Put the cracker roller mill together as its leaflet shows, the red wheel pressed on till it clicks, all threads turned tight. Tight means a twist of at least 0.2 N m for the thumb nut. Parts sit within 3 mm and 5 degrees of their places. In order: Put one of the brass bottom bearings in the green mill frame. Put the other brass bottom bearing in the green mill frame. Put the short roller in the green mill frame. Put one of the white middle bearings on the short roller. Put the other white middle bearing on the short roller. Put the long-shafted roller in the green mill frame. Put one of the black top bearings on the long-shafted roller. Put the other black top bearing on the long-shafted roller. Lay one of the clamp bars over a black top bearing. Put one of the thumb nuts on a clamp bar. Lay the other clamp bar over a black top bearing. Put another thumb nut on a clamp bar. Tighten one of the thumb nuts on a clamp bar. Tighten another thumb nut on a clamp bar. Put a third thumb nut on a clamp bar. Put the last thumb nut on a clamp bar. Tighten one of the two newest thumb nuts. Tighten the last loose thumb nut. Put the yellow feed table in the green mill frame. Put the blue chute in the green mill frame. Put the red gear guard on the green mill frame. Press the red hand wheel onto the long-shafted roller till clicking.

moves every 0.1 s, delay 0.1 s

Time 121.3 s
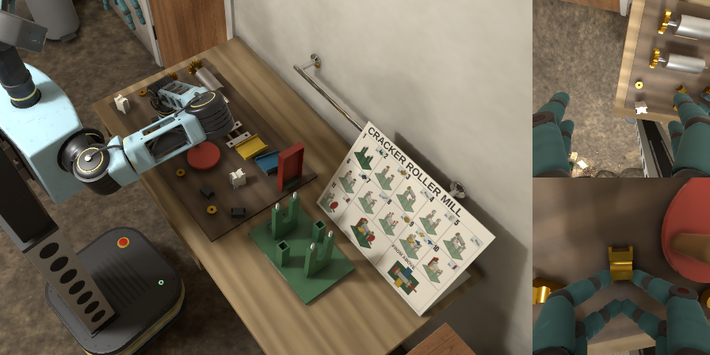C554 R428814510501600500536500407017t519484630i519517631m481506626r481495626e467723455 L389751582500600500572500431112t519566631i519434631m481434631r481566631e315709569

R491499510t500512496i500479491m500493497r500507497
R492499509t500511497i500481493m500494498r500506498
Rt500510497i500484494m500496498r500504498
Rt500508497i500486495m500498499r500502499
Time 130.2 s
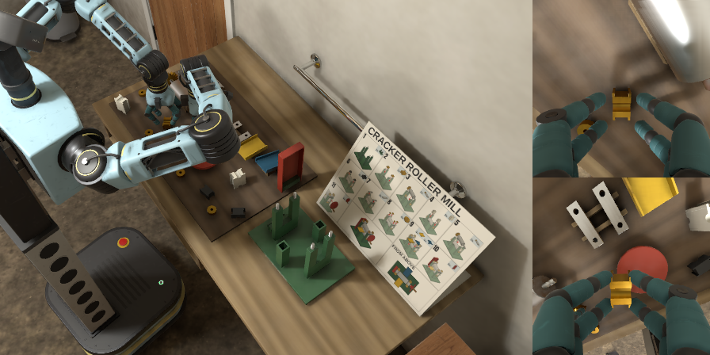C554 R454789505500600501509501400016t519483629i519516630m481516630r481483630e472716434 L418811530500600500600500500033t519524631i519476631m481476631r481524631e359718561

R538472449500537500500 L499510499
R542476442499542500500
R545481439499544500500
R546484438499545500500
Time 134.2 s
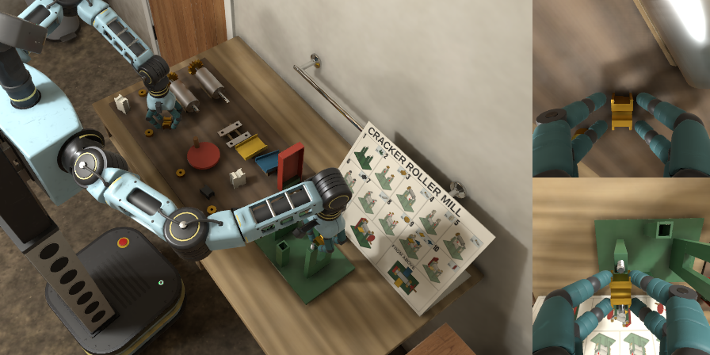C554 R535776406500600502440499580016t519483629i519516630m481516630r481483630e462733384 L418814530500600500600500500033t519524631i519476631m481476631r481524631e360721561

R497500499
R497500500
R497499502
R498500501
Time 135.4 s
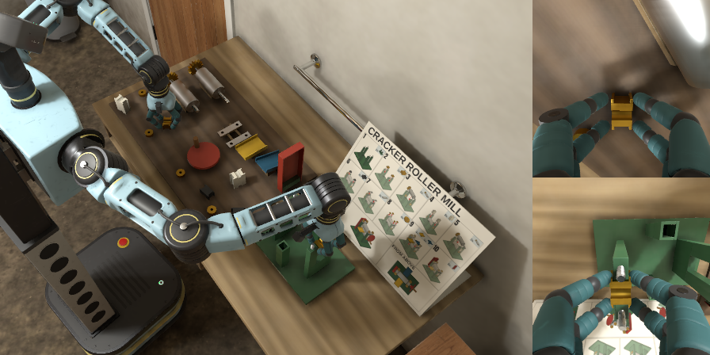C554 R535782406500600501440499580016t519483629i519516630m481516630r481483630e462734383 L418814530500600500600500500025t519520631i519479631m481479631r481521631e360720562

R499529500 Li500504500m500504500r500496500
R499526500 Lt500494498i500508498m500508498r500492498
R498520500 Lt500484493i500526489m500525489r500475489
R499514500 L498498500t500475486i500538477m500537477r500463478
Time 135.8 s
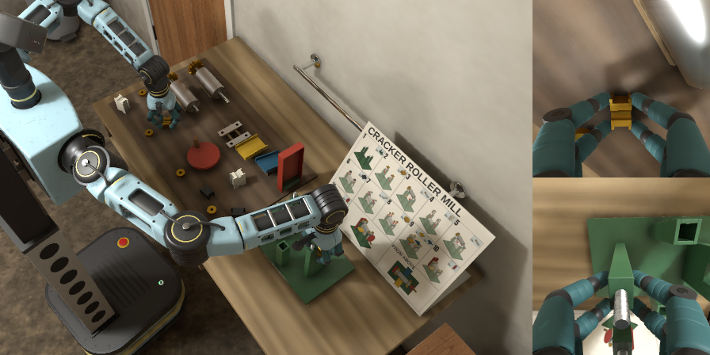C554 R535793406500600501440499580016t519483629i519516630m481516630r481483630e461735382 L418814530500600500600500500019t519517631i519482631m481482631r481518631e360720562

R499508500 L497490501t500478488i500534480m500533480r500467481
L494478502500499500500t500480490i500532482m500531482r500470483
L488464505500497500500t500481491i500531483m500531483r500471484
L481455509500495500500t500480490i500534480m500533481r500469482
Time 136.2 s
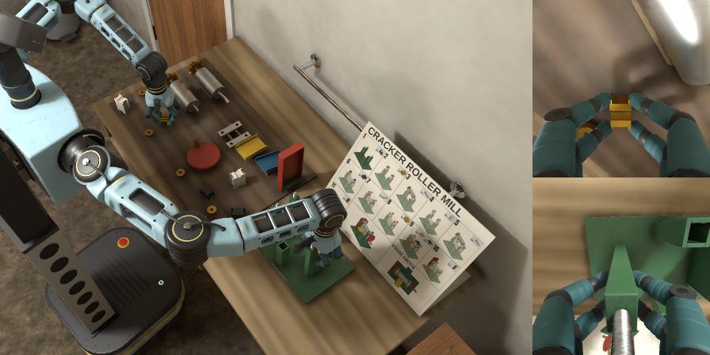C554 R535796406500600502440499580016t519483629i519516630m481516630r481483630e461736382 L417810530500600500600500500017t519515630i519483631m481483630r481516630e358719562

L472454514500493500500t500479490m500533480r500468481
L464459517500491501500
Rt500525487m500459469r500541470 L459472519500490501500
L457486520499490501500
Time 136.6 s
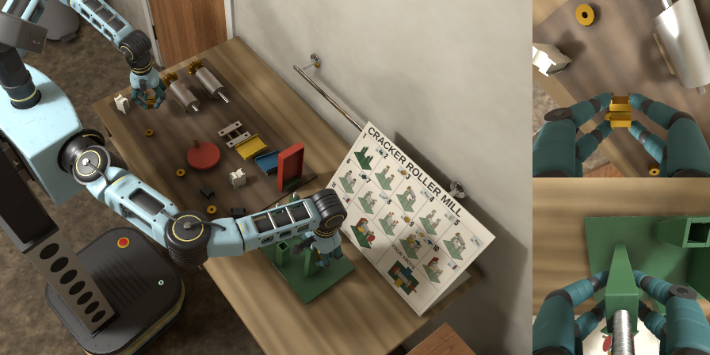C554 R535796406500600502440499580016t519483629i519516630m481516630r481483630e461736383 L407794535501600501600499509017t519516630i519483631m481483630r481516630e345710566

L462497517499491501500e462497508
L469503513500493501500
L481504507500496501500
hold
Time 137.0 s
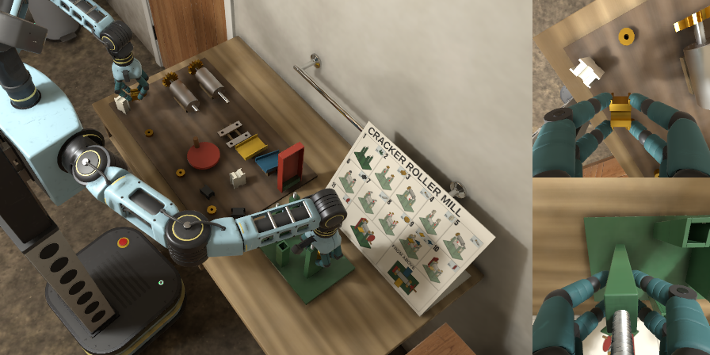C554 R535796406500600502440499580016t519483629i519515630m481516630r481483630e462736383 L394793540501600500598499519017t519516630i519483631m481483630r481516630e330708569

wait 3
Rt500513495i500477488m500476488r500524488 Li500535479m500534480
Rt500499500i500499500m500499500r500499500
Rt500498500i500502500m500502500r500498500
Rt500496500i500504500m500504500r500496500
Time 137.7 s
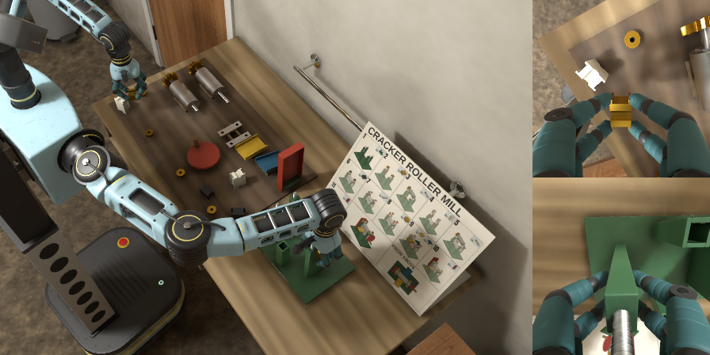C554 R535796406500600502440499580018t519482630i519516630m481517630r481482630e462736383 L393793541500600500598500520017t519516630i519483631m481483630r481516630e328708569

Rt500490501i500512500m500512500r500489500
Rt500480501i500524500m500523500r500480500
Rt500484501i500519500m500518500r500483500
Ri500511500m500511500
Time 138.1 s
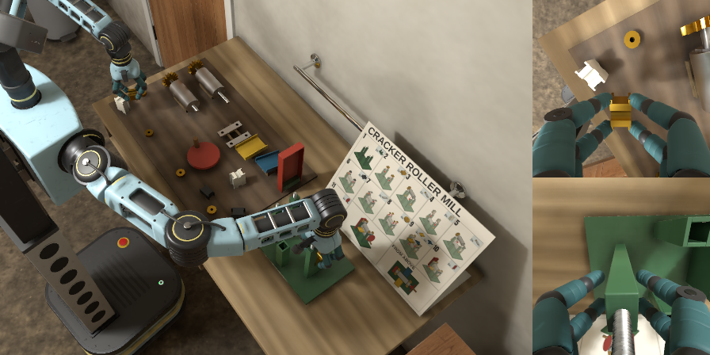C554 R535796406500600502440499580041t519471631i519528631m481528631r481472631e461736383 L393793541500600500598500520017t519516630i519483631m481483630r481516630e328708569

Rr500496500
hold
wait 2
R498492500
R498479500
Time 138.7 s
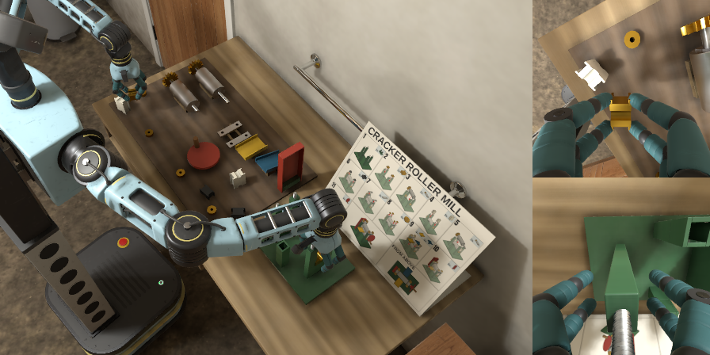C554 R535796406500600502440499580061t519461631i519539631m481539631r481461631e461736383 L393793541500600500598500520017t519516630i519483631m481483630r481516630e328708569

R498461500
R498445500
R498441500 Lt500480491i500535478m500534479
R498448500
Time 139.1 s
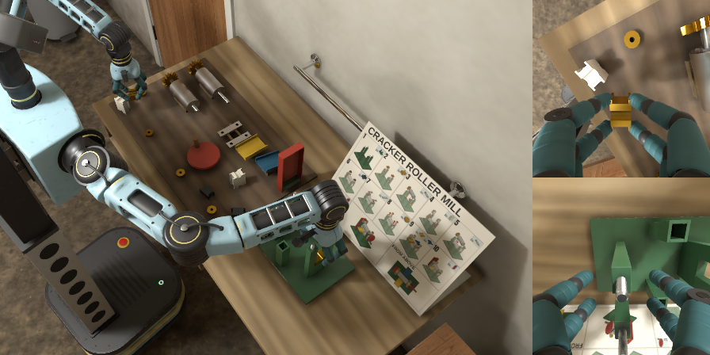C554 R535784406501600502440499580061t519461631i519539631m481539631r481461631e461735382 L393793541500600500598500520017t519516630i519483631m481483630r481516630e328708569

R499463500
L499499500
R499492500
hold
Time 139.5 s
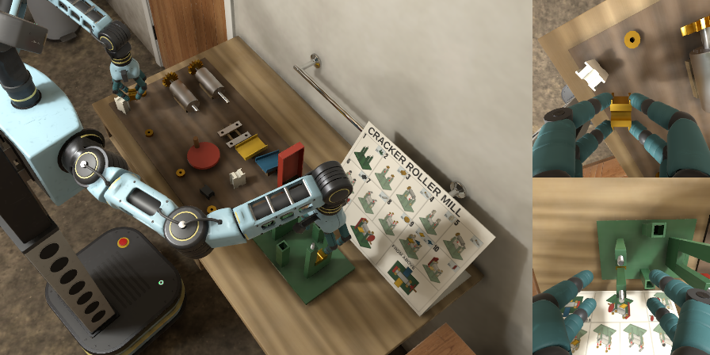C554 R535770406500600502440499580061t519461631i519539631m481539631r481461631e463732384 L393793541500600500598500520017t519516630i519483630m481484630r481516630e328708569

hold
hold
hold
R492496510500492500500
R485494521500482500500
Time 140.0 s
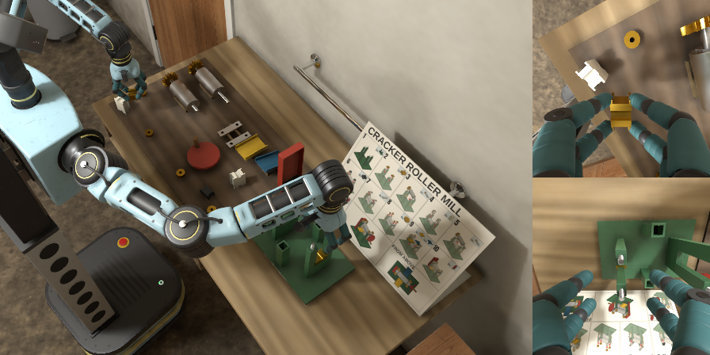C554 R535769406500600502439499579061t519461631i519539631m481539631r481461631e463732385 L393793541500600500598500520017t519516630i519483630m481484630r481516630e328708569

R474492536500468499500
R467493548500457499500
R460496558500448499500
R456500564500442500500
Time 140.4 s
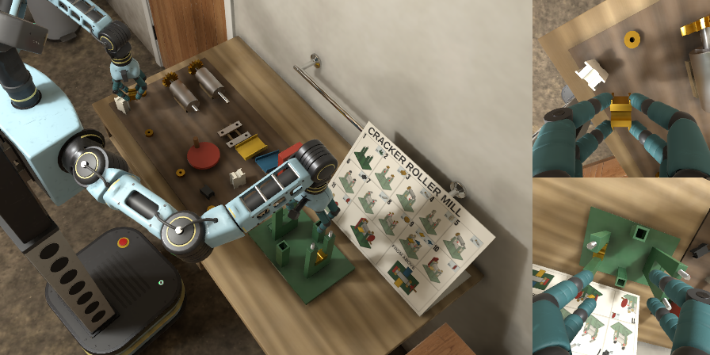C554 R526767419501600501412501548061t519461631i519539631m481539631r481461631e461733382 L393793541500600500598500520017t519516630i519483630m481484630r481516630e328708569

R454504567500440500500
R453506568500439501500
R453507568500439501500e511488516 Le501500500
R453508568500438501500
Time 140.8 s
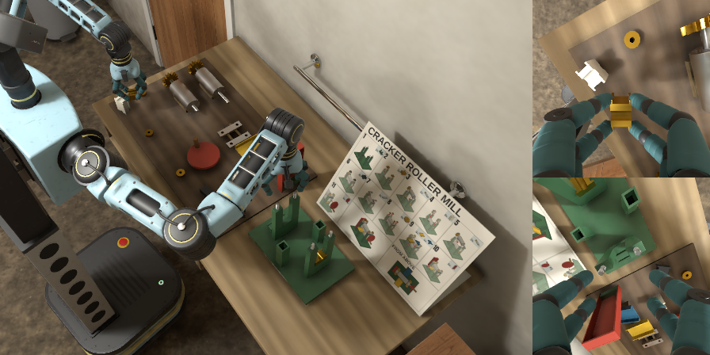C554 R509769443501600500403501476061t519461631i519539631m481539631r481461631e462733384 L393793541500600500598500520017t519516630i519483630m481484630r481516630e328708569

R453508568501439501500
R452510568501439501500
R453511568501439501500
R453513568501439500500e518482548
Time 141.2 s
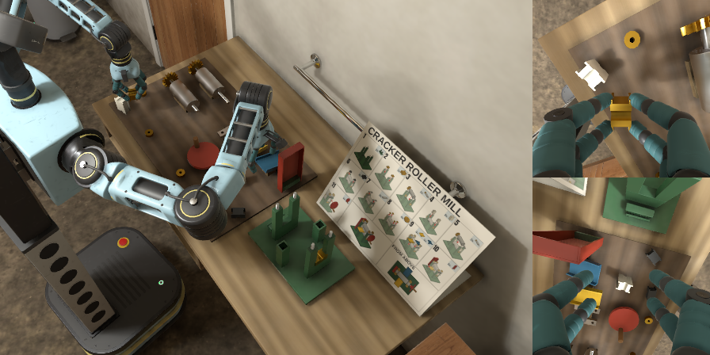C554 R492772467501600500447500415061t519461631i519539631m481539631r481461631e468727393 L393793541500600500598500520017t519516630i519483630m481484630r481516630e328708569

R453514568501439500500e516482553
R453514568501439500500e513485559
R453514567501438501500e510491564
R453515568501438501500e505494568
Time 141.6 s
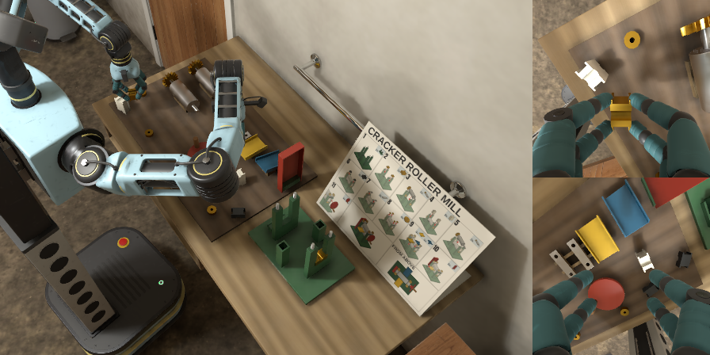C554 R475777491501600499520499402061t519461631i519539631m481539631r481461631e473721412 L393793541500600500598500520017t519516630i519483630m481484630r481516630e328708569

R453515568501439501500
R453515568501439501500
R453514568502439501500
R453515568502439501500
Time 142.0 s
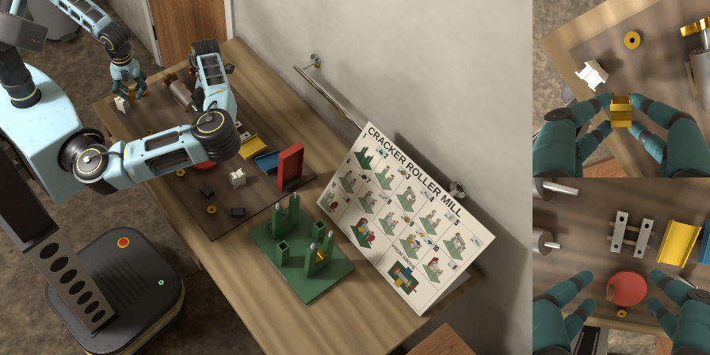C554 R458783515500600498583499444061t519461631i519539631m481539631r481461631e473719438 L393793541500600500598500520017t519516630i519483630m481484630r481516630e328708569

R453516568502439500500
R453518567502440500500
R457523562502444500500
R461528555502450501500
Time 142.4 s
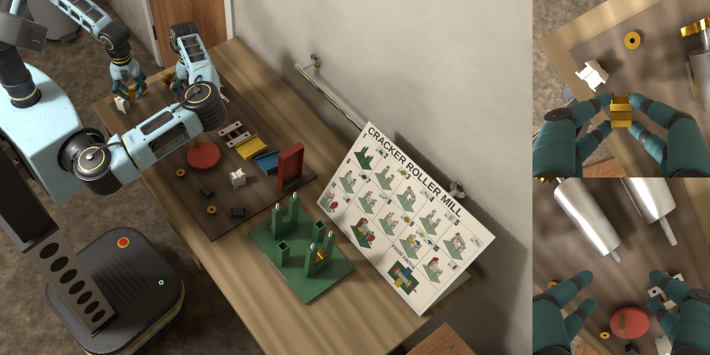C554 R441789539500600498599500515061t519461631i519539631m481539631r481461631e463724463 L393793541500600500598500520017t519516630i519483630m481484630r481516630e328708569

R470528542502461500500
R478523529502472500500
R488514515502484500500
hold
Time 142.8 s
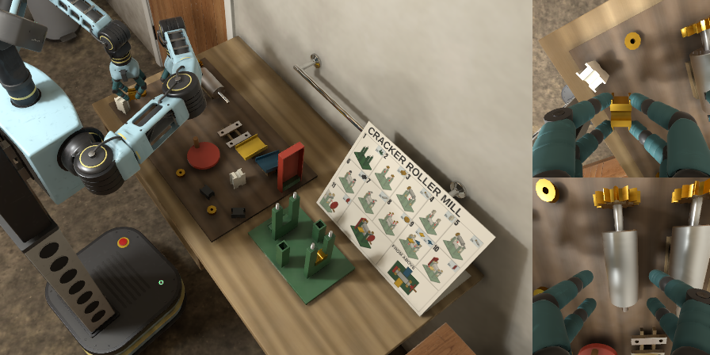C554 R430798553500600498582501558061t519461631i519539631m481539631r481461631e449732479 L393793541500600500598500520017t519516630i519483630m481484630r481516630e328708569

R499501501
hold
hold
hold
hold
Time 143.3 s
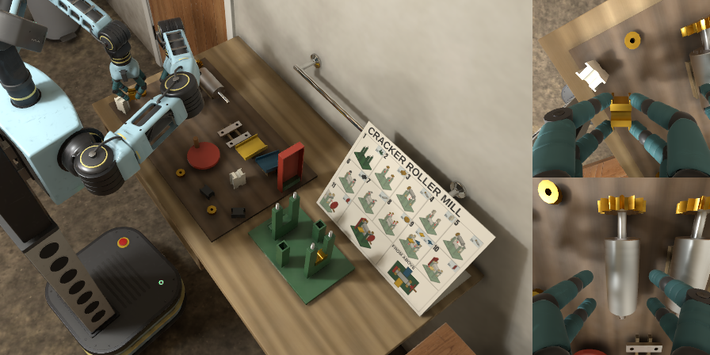C554 R430799554500600500580500561061t519461631i519539631m481539631r481461631e447734480 L393793541500600500598500520017t519516630i519483630m481484630r481516630e328708569

R501500498 Lt500480492
hold
R501500498
Li500533480m500533480r500468482
R500499498
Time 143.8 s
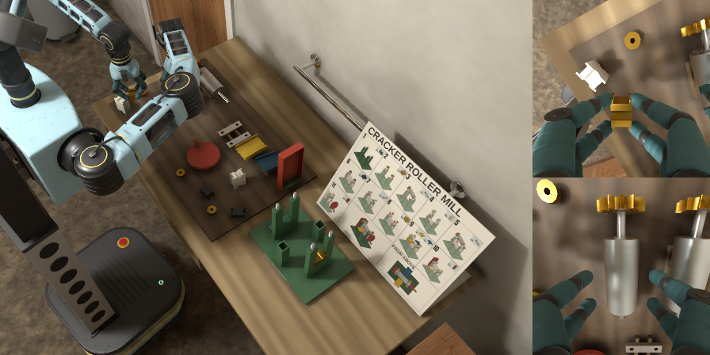C554 R430800554500600500580500560061t519461631i519539631m481539631r481461631e447734480 L393793541500600500598500520017t519516630i519484630m481484630r481517630e328708569

Lt500481492i500532481m500532481r500470483
hold
R500504499 Lt500482493i500531482m500531482r500471484
R500512499
R500519499
R500523499
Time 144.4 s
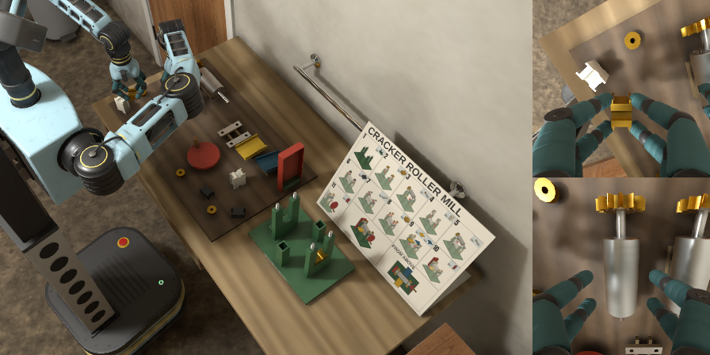C554 R430801554500600500580500560061t519461631i519539631m481539631r481461631e447734480 L393793541500600500598500520017t519517631i519484630m481484630r481517630e328708569

R500521499
R499518498
R500512498
hold
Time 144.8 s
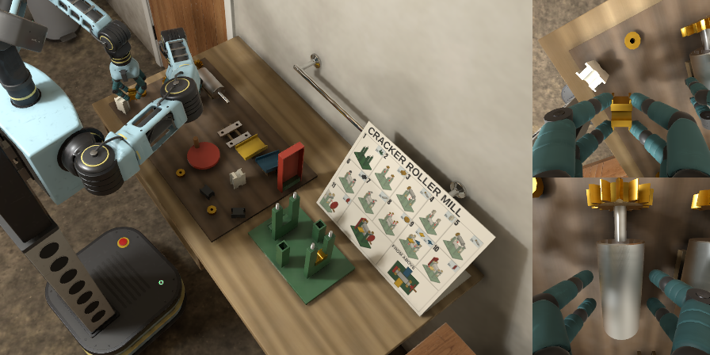C554 R430809555500600499580500560061t519461631i519539631m481539631r481461631e446738481 L393793541500600500598500520017t519517631i519484630m481484630r481517630e328708569

hold
hold
Rt500506500i500494500m500494500r500506500
Rt500503500i500495500m500495500r500505500
Rt500514498i500479497m500479497r500521497
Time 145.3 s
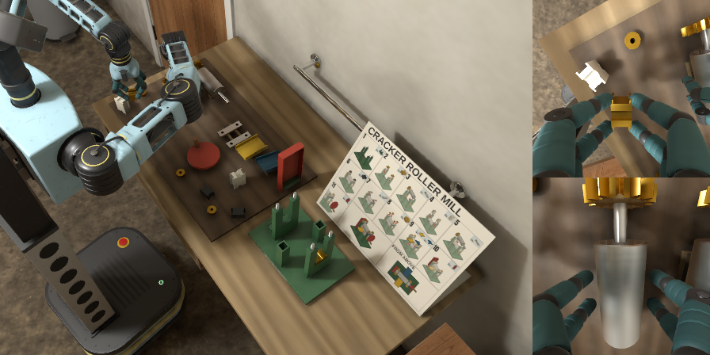C554 R430811554500600500580500560059t519462631i519538631m481538631r481462631e446739481 L393793541500600500598500520017t519517631i519484630m481484630r481517630e328708569

Rt500505500i500495500m500495500r500505500
Rt500505500r500499500
Rt500511498i500482496m500482496r500518496
Rt500523493i500463486m500463486r500537486
Rt500532487i500452474m500452474r500548475
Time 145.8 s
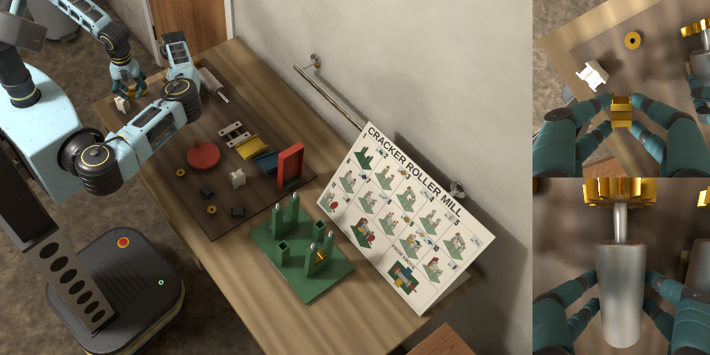C554 R430811554500600500580500560045t519469631i519531631m481531631r481469631e446739481 L393793541500600500598500520017t519517631i519484630m481484630r481517630e328708569

R500497499
R500488499
R500475499501501500500i500454475m500454475
R500457499i500454476m500454476r500546476
R498441498
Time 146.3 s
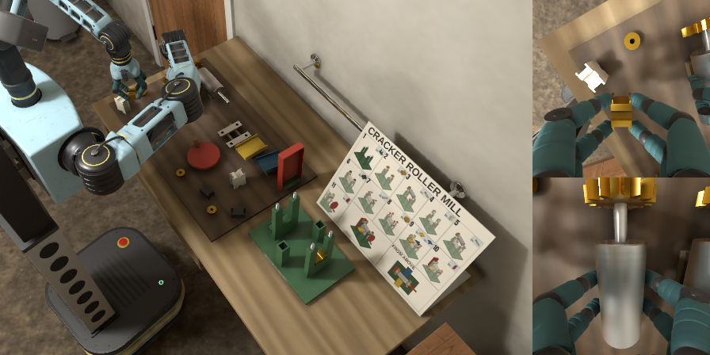C554 R431809555500600499580500560042t519471630i519529631m481529631r481471631e446738481 L393794542500600500598500520017t519517631i519484630m481484630r481517630e328708569

R498426497e500465499
R498423497t500530488i500455476m500455476r500545477e497465500
R499426498e495469499
R500434498e493474500
